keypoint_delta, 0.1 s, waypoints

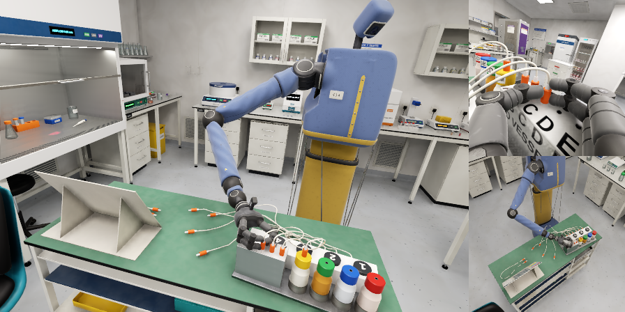R 131 566 637, 32 2 -95, -93 -17 -31, 7, tips 0 -16 158, 15 13 160, -15 14 160. Base. Camera 718, 2 38 92, 100 -6 0

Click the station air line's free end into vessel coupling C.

R500504500494499499506501503t500514491i500489494m500487493 B500500500
